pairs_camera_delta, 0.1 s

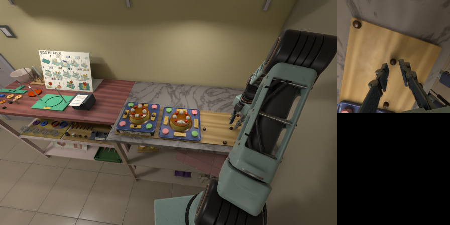R 391 64 808, 0 70 72, 44 64 -62, 29. Base. Camera 695, 0 -69 -72

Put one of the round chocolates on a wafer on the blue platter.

position x=+0 y=+4 z=+4 | base forward=+0 left=+0 turn_left=+0.0
